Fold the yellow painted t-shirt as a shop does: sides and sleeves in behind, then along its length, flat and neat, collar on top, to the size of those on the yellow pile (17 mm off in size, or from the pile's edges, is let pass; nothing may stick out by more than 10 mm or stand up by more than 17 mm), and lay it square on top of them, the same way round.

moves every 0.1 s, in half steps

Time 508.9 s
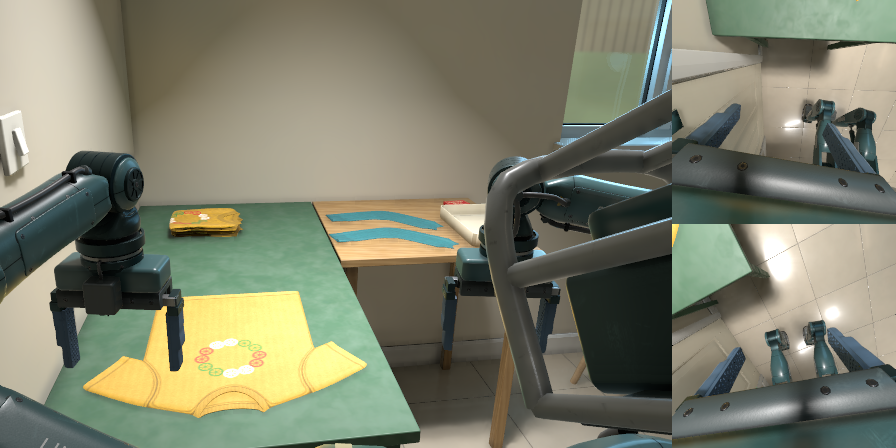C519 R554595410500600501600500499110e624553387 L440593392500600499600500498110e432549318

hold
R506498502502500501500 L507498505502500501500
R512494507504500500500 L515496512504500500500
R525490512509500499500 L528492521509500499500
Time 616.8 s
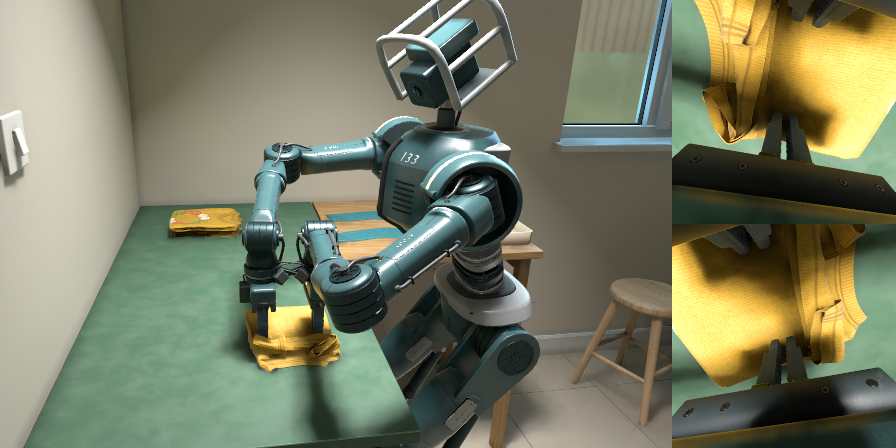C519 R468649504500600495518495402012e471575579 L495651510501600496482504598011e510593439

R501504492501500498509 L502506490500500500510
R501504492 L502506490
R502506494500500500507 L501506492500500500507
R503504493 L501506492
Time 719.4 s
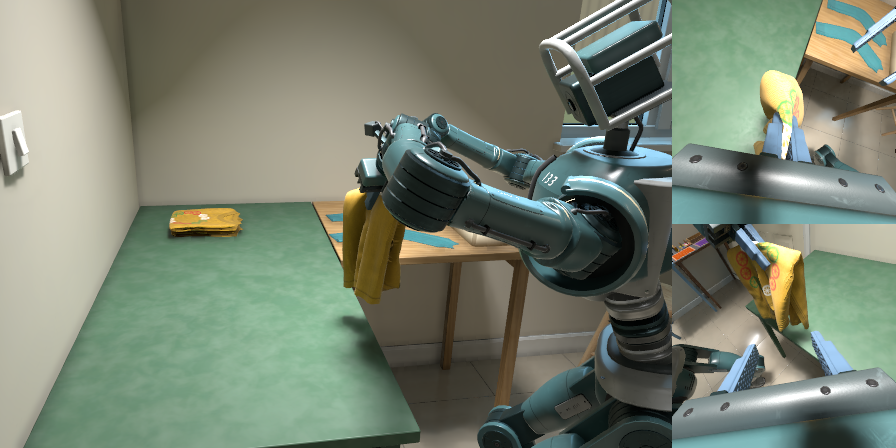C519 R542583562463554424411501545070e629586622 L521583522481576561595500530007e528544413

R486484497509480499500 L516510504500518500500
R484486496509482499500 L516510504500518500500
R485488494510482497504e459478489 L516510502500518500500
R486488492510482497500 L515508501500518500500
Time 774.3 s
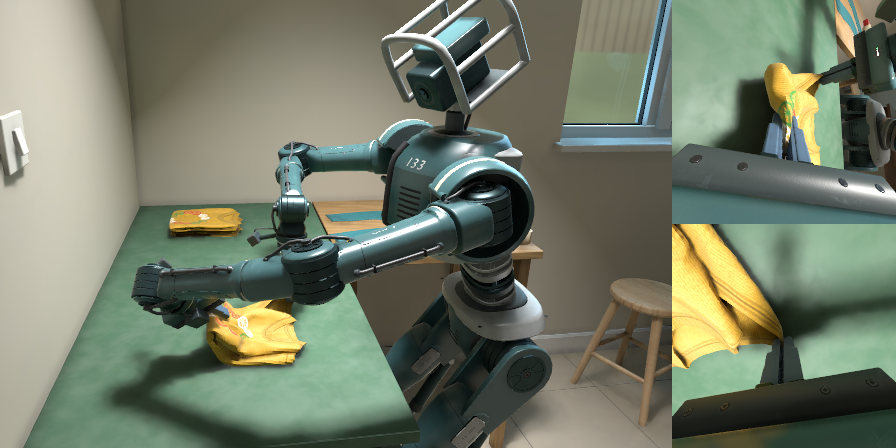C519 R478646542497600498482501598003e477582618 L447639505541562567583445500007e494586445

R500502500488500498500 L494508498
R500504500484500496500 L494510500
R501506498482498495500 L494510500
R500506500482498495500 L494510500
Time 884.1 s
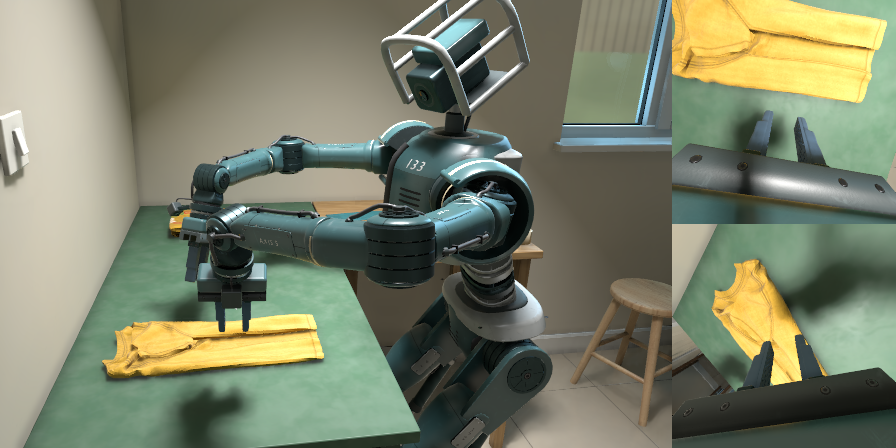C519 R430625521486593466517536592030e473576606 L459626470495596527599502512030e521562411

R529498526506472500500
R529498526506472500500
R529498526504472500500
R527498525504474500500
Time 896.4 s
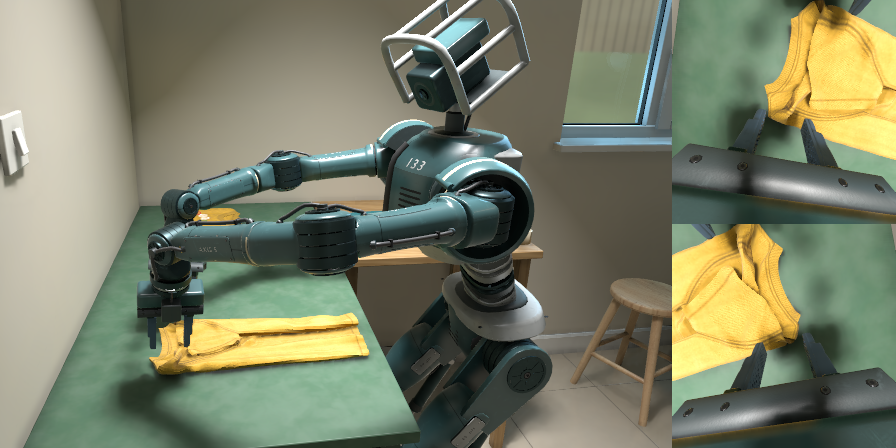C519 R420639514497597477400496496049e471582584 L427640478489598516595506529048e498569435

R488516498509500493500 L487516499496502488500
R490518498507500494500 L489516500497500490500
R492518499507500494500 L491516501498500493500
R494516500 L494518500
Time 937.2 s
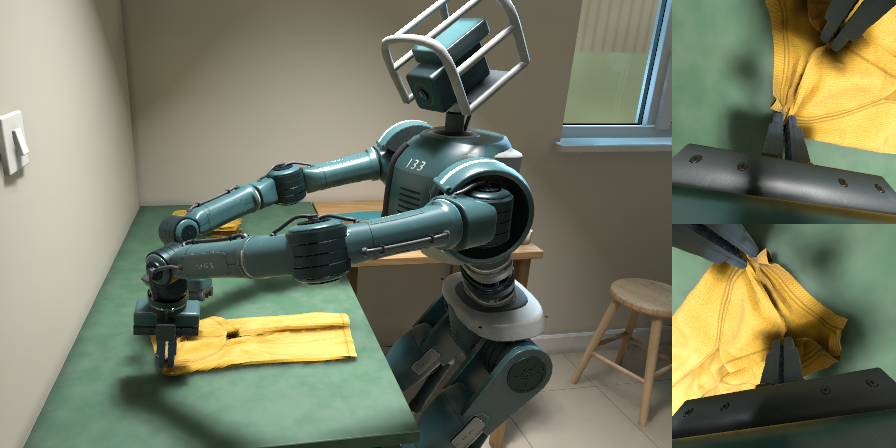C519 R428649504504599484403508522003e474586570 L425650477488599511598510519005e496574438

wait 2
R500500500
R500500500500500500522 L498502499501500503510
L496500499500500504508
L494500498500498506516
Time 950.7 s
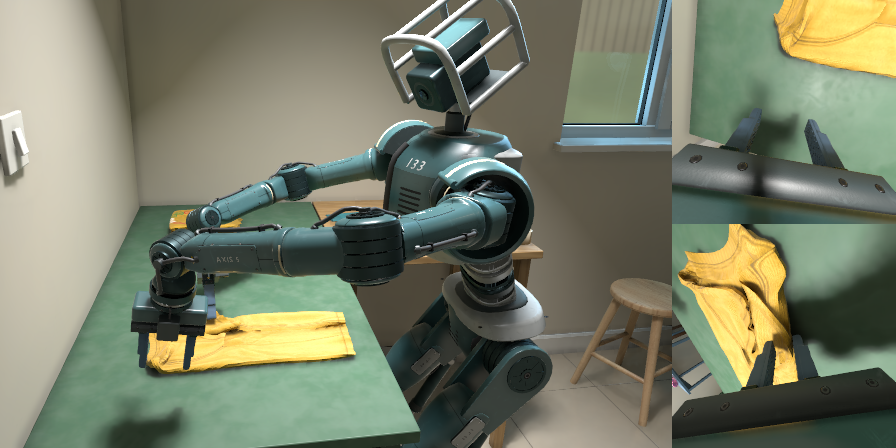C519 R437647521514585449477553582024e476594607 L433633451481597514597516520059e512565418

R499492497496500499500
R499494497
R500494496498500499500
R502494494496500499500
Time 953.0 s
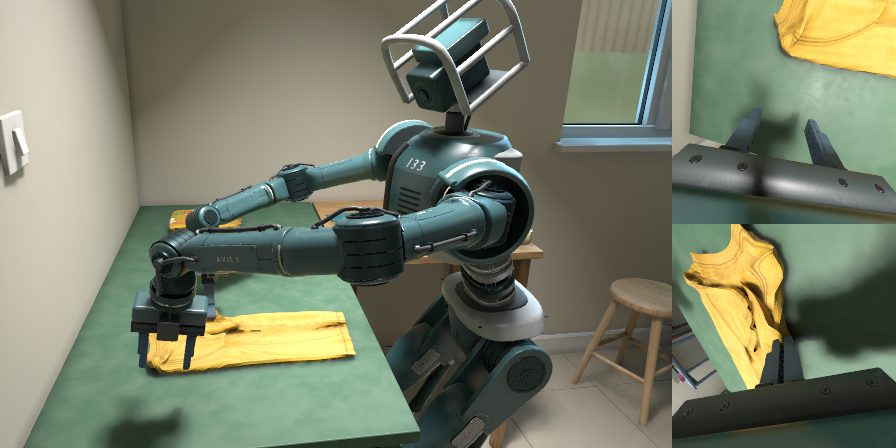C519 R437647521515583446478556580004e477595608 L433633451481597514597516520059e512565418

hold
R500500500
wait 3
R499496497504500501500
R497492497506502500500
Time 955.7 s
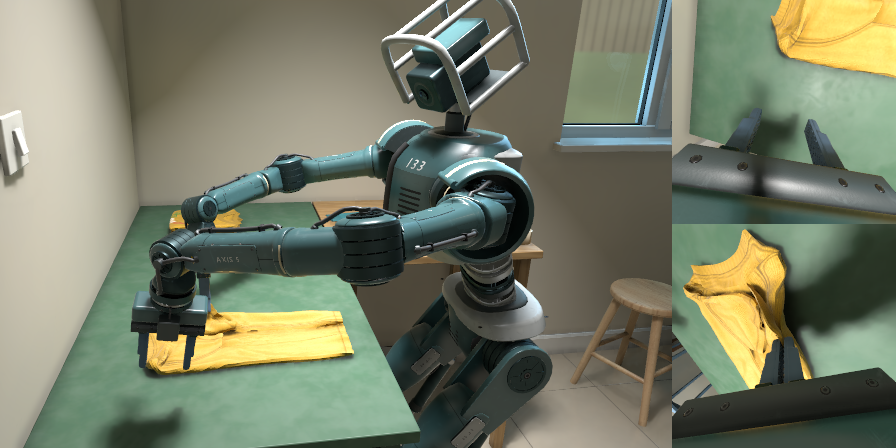C519 R435642518510591460483541590004e473587602 L433633451481597514597516520059e512565418

R503520508496494500500
R505522508496494500500
R505520510494494500500
R505518510493494502500
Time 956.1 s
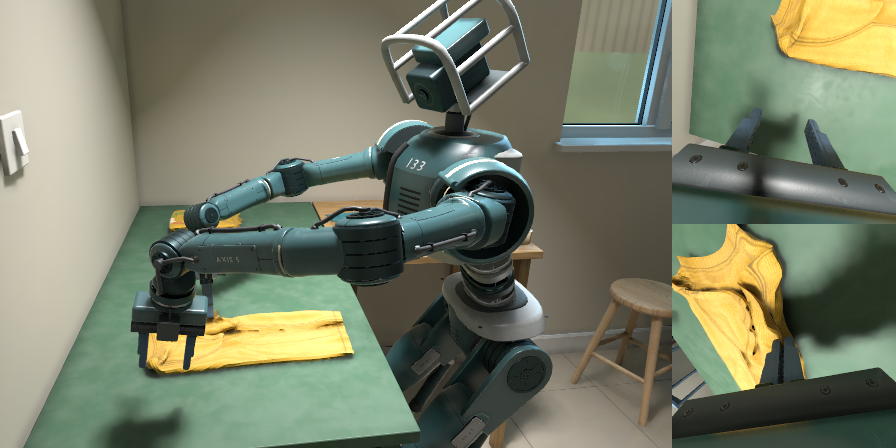C519 R436647520512590457479544587004e475591604 L433633451481597514597516520059e512565418

R504516506496496500500
R502512505497496501510
R501506503500498500508
R502502501504500501516
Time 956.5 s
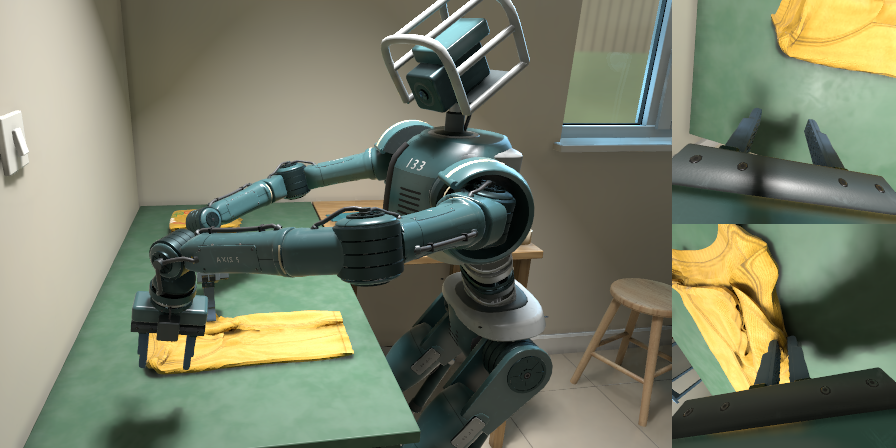C519 R437649522513589456476546586012e475593606 L433633451481597514597516520059e512565418

R501496498506500502500
R501496498506500500521
R500496500506500500500
R499496502506500502508
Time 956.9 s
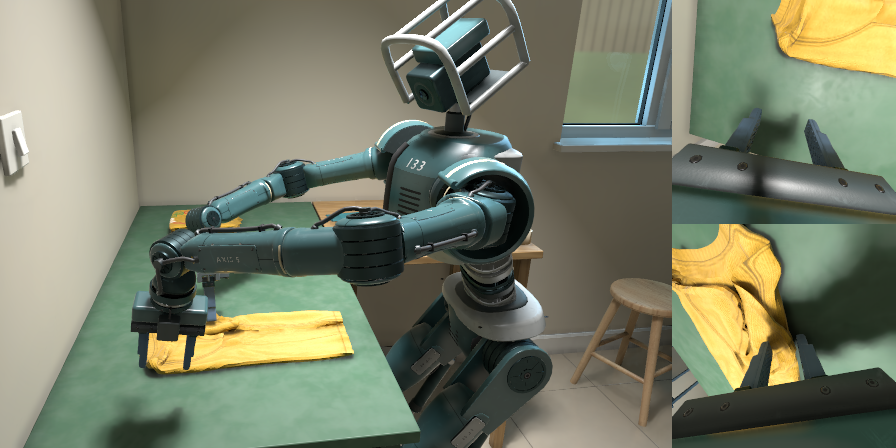C519 R437649521512591460476542588034e475591604 L433633451481597514597516520059e512565418

R497496503499500502500
R496496505494500500507
R494494510489500496500
R491490512487500495500
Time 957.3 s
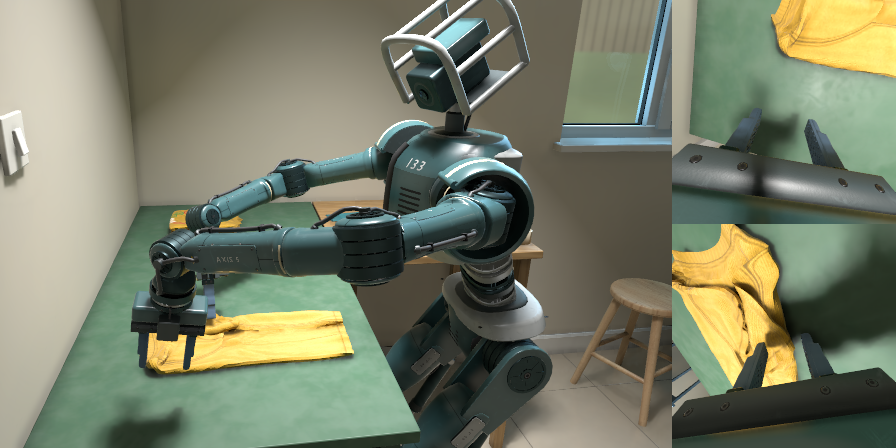C519 R436647523512589456476545586046e475592606 L433633451481597514597516520059e512565418

R491490512491498496500
R493490508494496498500
R493488508498494499500
R493488508500492500497
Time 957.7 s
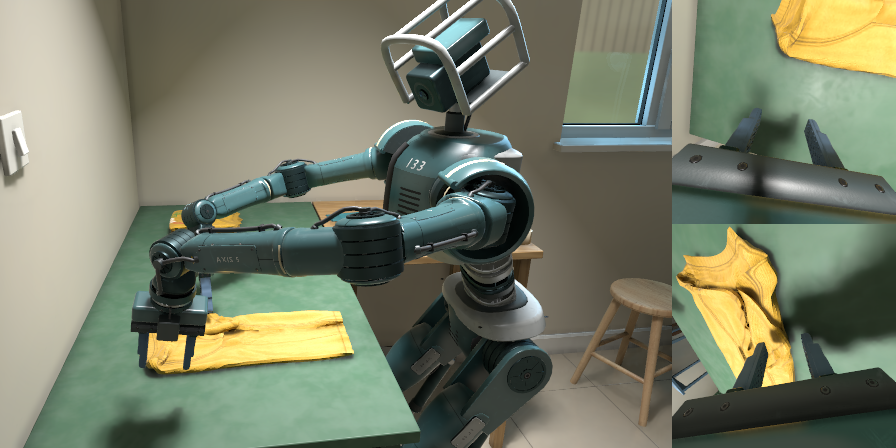C519 R434645525515587452475550583046e476592608 L433633451481597514597516520059e512565418

R492488505500486500500
R492488505500482500493
R492486503500480500500
R492486503500478500496
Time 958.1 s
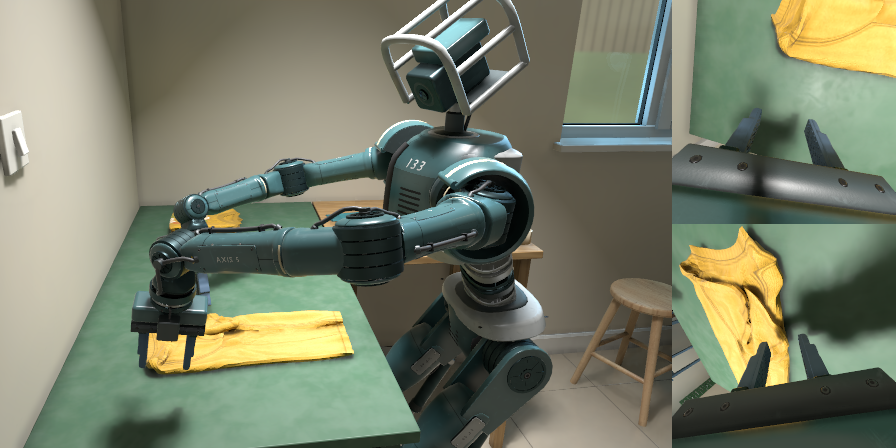C519 R433642526521587455465550579038e474590604 L433633451481597514597516520059e512565418

R495488502500480500500
R497492501500484500500
hold
hold
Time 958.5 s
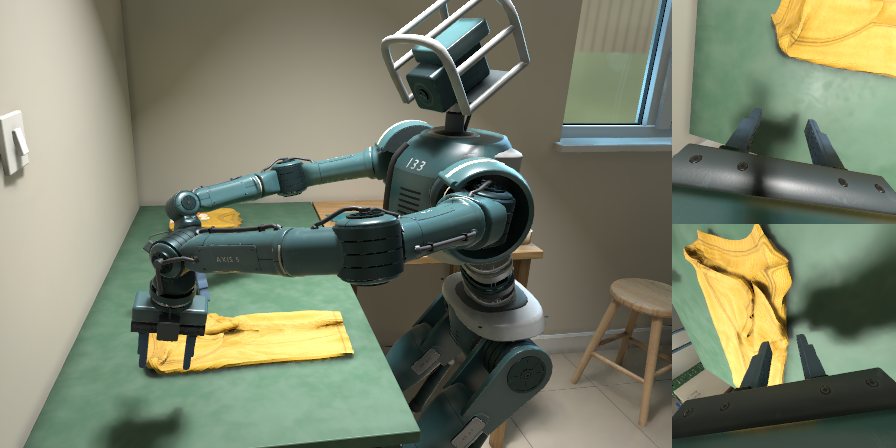C519 R432640526526587457456550575034e473589601 L433633451481597514597516520059e512565418

hold
R500504500496502499500
R502510501493504497496e500506506
R504518501491506495500e506508513
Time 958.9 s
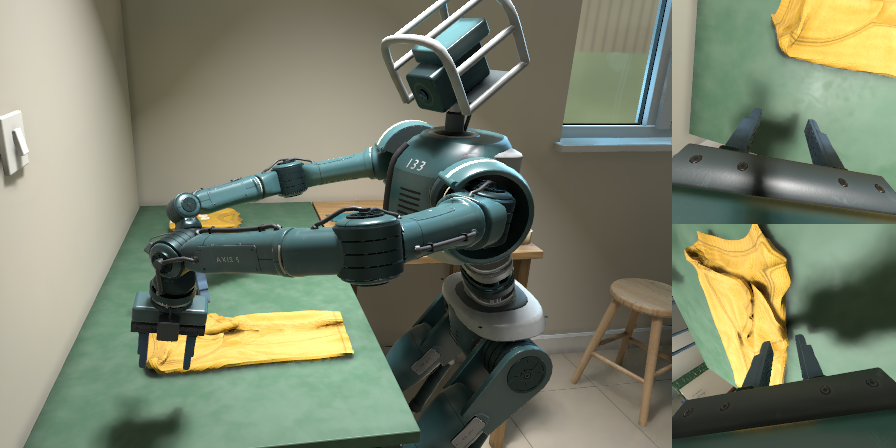C519 R432642526526585454458553574030e474590601 L433633451481597514597516520059e512565418

R506520500488506493497e508518514
R506520500488506493500
R506518500488506493500
R507514498491504495500
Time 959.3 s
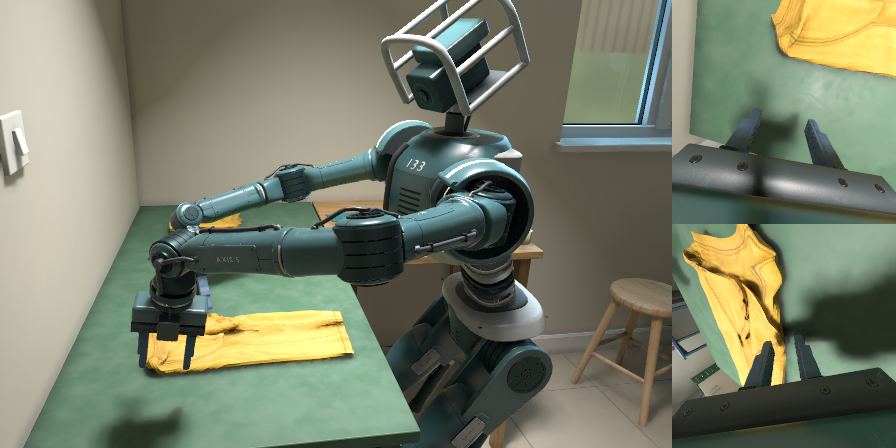C519 R434646526528579445464562570028e475594604 L433633451481597514597516520059e512565418

R506510496493502497500
R506508496494502498500
R506504496
R505502493
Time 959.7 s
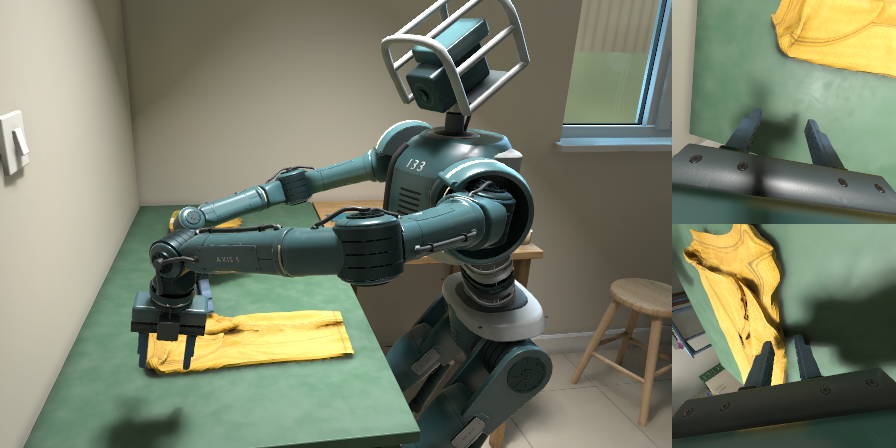C519 R435647525529577443466564569028e476596605 L433633451481597514597516520059e512565418

R505502491
R506502490
R507500488
R505500487
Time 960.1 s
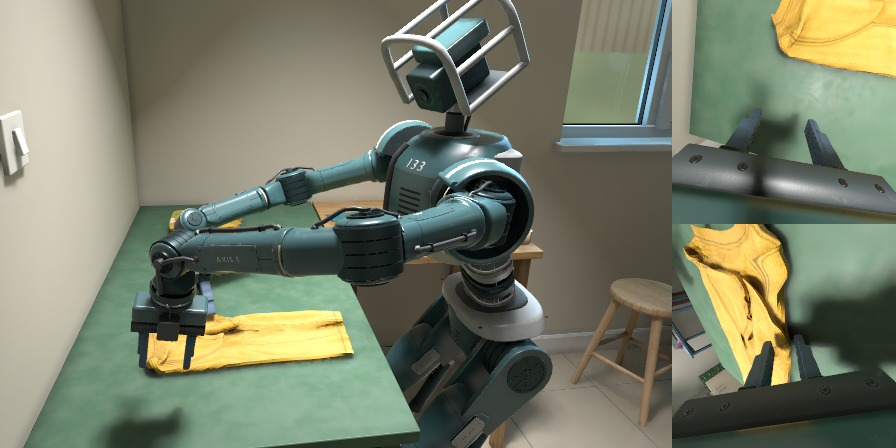C519 R436647523529577443466564569028e476597604 L433633451481597514597516520059e512565418

R503500493
R501496496
R501494496
R501492496
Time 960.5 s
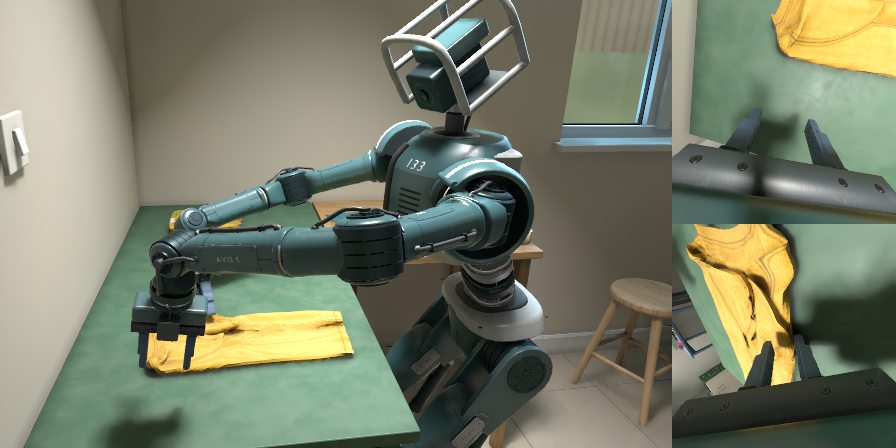C519 R436647522529577443466564569028e476597604 L433633451481597514597516520059e512565418

R501490496
R501490496
R502490494
R503492493
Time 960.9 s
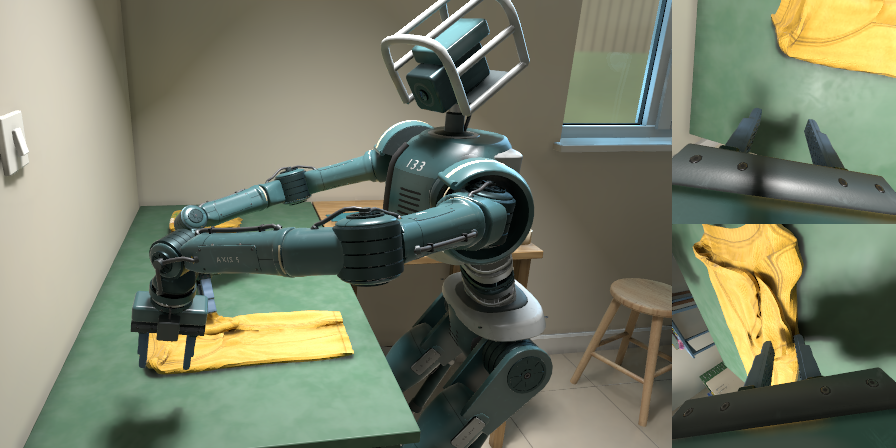C519 R437645521529577443466564569028e476596604 L433633451481597514597516520059e512565418

R502494494
R501496496
hold
R500500500
hold
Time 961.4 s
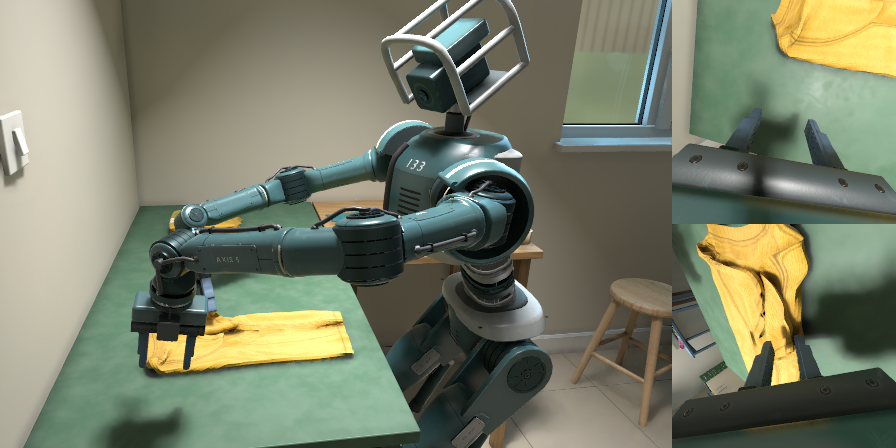C519 R437644520529577443466564569028e476596603 L433633451481597514597516520059e512565418

R500502500500500500496
hold
R500502500500500500494
R499502502
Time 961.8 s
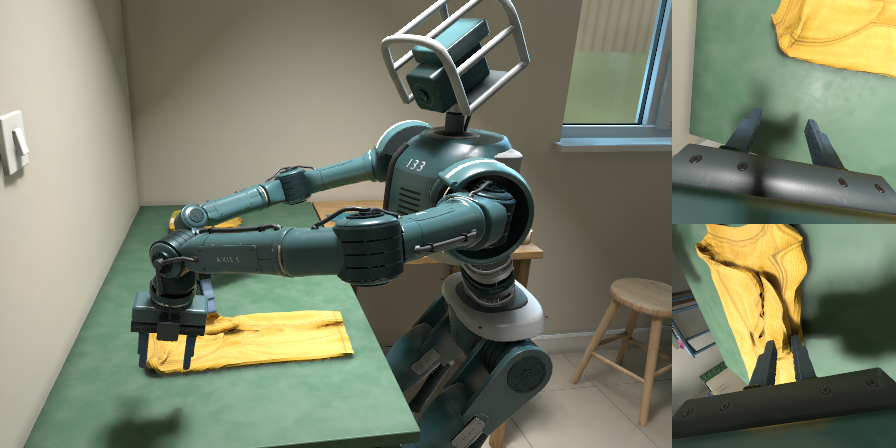C519 R437644520529577443466564569021e476596603 L433633451481597514597516520059e512565418

R499504502500500500497
hold
R499502502500500500496
R499502502
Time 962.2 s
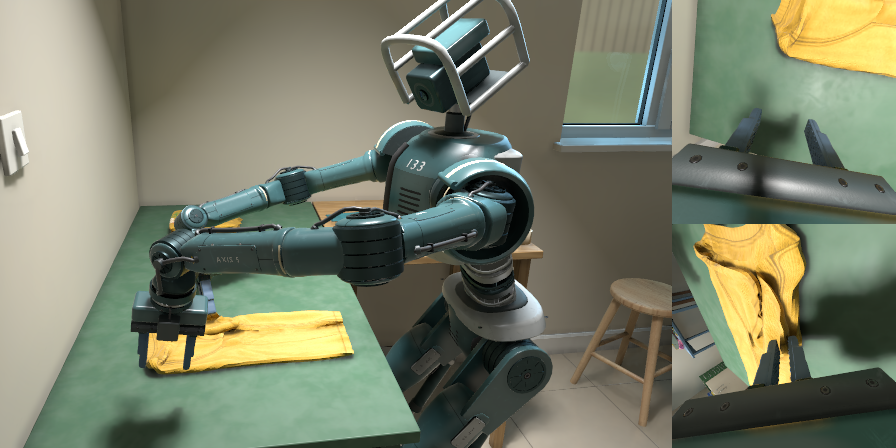C519 R437645521529577443466564569014e476596603 L433633451481597514597516520059e512565418

R499504502500500500495
R499504504
R499504504500500500497
hold
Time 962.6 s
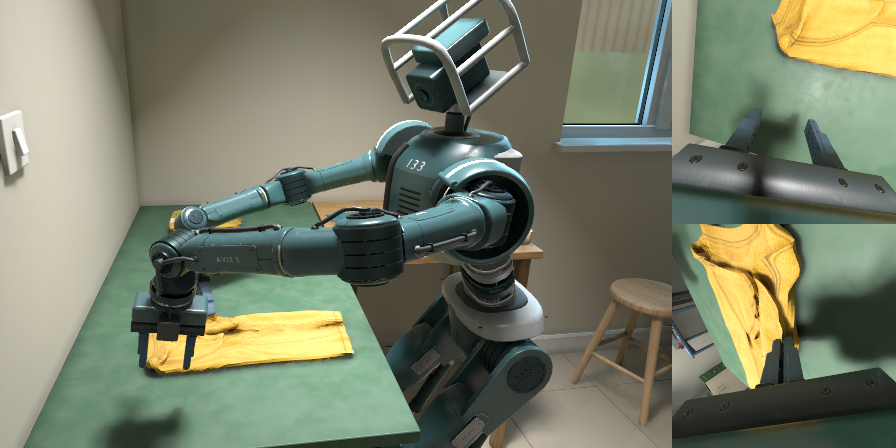C519 R437646521529577443466564569003e476596604 L433633451481597514597516520059e512565418

R500502500500500500505
R500502500500500500497
R500502500500500500497
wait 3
R500500500500500500504
hold
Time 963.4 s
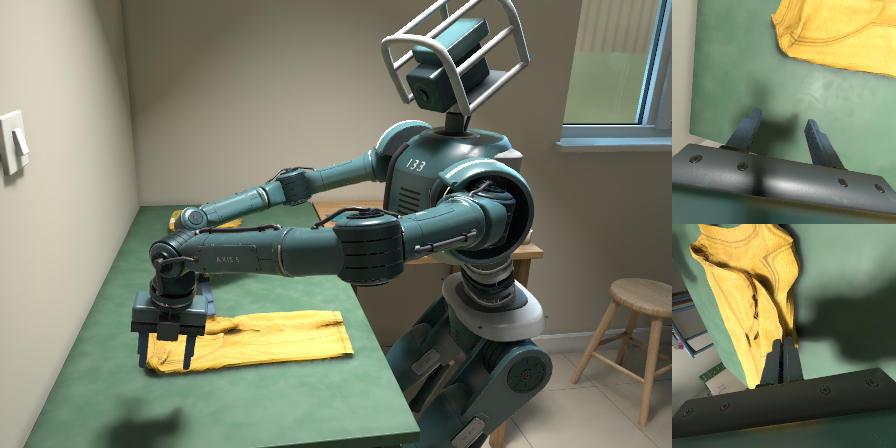C519 R437646521529577443466564569003e476596604 L433633451481597514597516520059e512565418

hold
R499496497504502501500
R498492495508506501500
R495488490510508502500
R495486490512508502500
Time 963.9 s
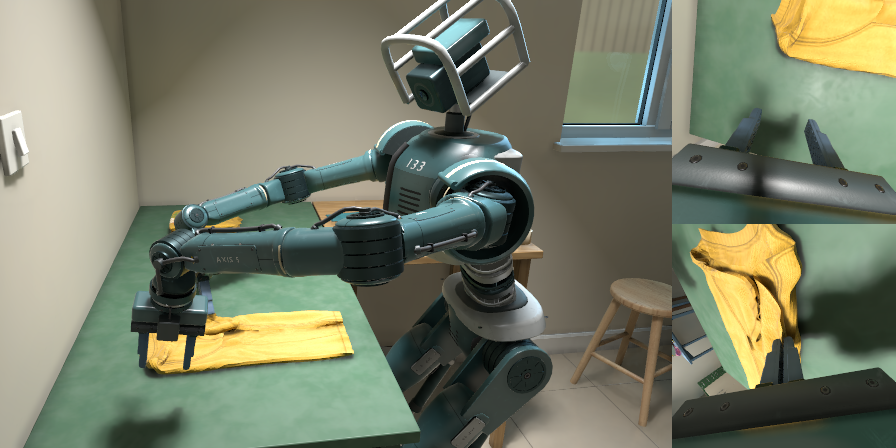C519 R436645520526580445468560573003e475595603 L433633451481597514597516520059e512565418

R495484490514510503500
R495484490514510503500
R496484488512510502500
R496486488512510502500
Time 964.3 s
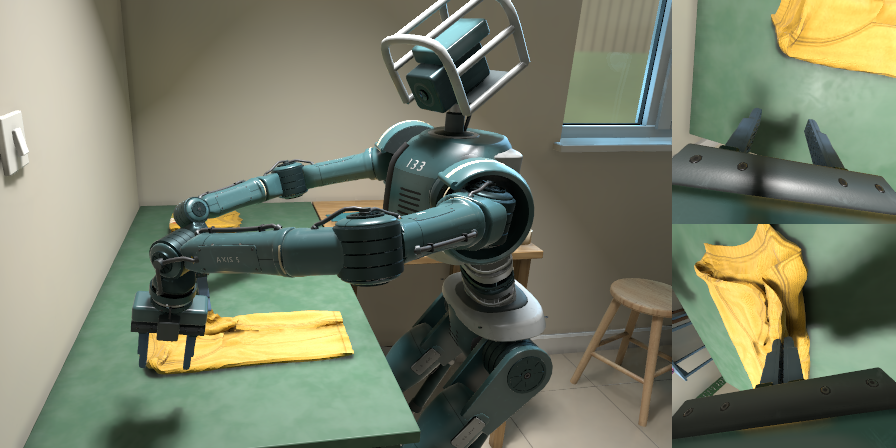C519 R435641518521585452473552581003e474591601 L433633451481597514597516520059e512565418

R495486490511508504500
R497490492509506504500
hold
R501498498
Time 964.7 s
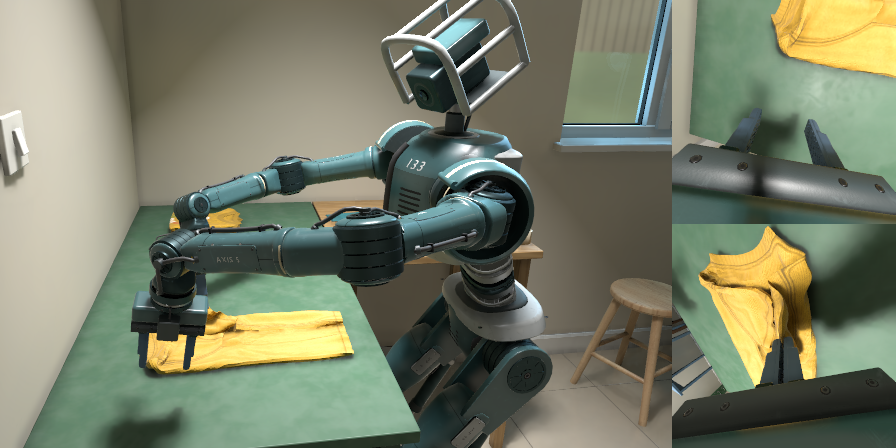C519 R435639516517588456475546585003e473588599 L433633451481597514597516520059e512565418

hold
R500498500500502500500
hold
hold
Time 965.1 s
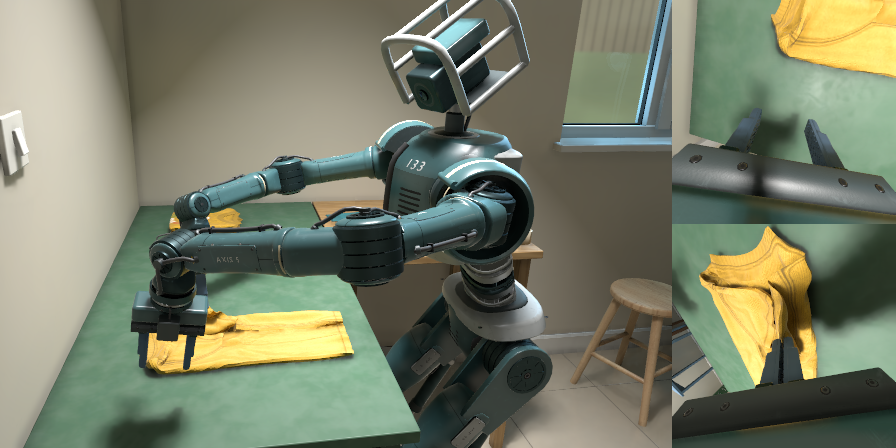C519 R435639516516588456476547585003e473588599 L433633451481597514597516520059e512565418

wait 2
R499498497503502499500
R497494497505504498500
R498488495507506498500e494482487
R497486492509508499500e496478488
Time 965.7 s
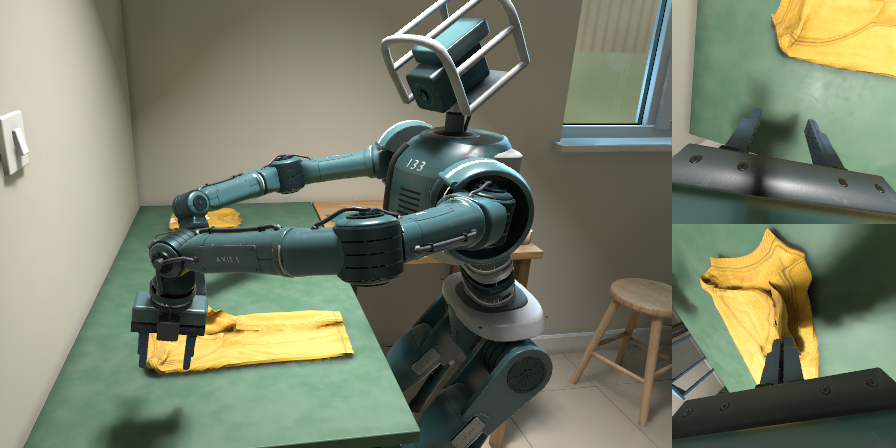C519 R434638515516590459479544587003e472586597 L433633451481597514597516520059e512565418

R497484490511510498500
R496482488513514499500
R497482486515516499500
R497482486515516499500
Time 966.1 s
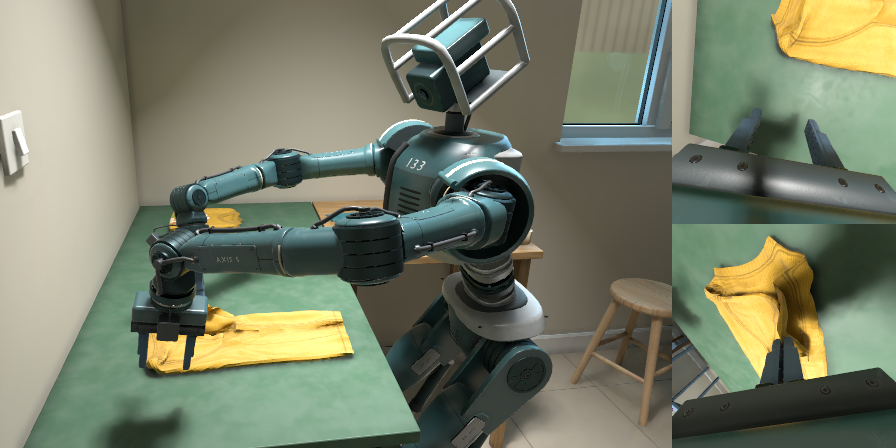C519 R434634513513593466488536593003e471581592 L433633451481597514597516520059e512565418

R497486486515518499500
R498490484515518499500
R498496484515518499500
R498500484513520501500
